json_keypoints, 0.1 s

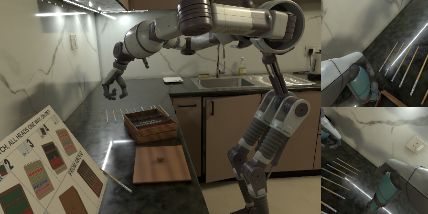R 676 -332 1067, 0 0 -100, 100 0 0, 119, tips 21 -14 152, 30 130 154, 6 130 154. L 807 2 946, -20 14 -97, -89 39 24, 11, tips 24 -35 133, 26 -78 135, 8 -55 93. Base. Camera 814 1361 1284, -16 -95 -28, -98 18 -4
{"right": {"points": [676.4, -331.4, 1186.6, 606.8, -331.7, 1066.6, 745.8, -331.6, 1066.6], "thumb": [21.3, -13.6, 151.9], "index": [29.9, 129.7, 153.6], "middle": [5.7, 130.4, 154.5]}, "left": {"points": [831.2, -14.2, 1062.4, 793.4, 8.3, 949.6, 821.1, -3.8, 942.2], "thumb": [23.7, -34.6, 133.5], "index": [26.2, -77.5, 135.2], "middle": [8.5, -54.8, 92.7]}, "base": [0.0, 0.0, 0.000]}

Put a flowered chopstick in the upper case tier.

{"right": {"points": [676.4, -331.4, 1186.5, 606.8, -331.6, 1066.5, 745.8, -331.5, 1066.5], "index": [30.0, 129.5, 153.6], "middle": [5.7, 130.2, 154.5]}, "left": {"points": [841.7, -27.3, 1056.9, 809.2, -10.7, 941.6, 837.9, -18.4, 936.4], "thumb": [24.7, -36.1, 131.5], "index": [27.2, -72.5, 133.2], "middle": [8.5, -54.8, 91.2]}, "base": [0.1, -0.1, 0.000]}
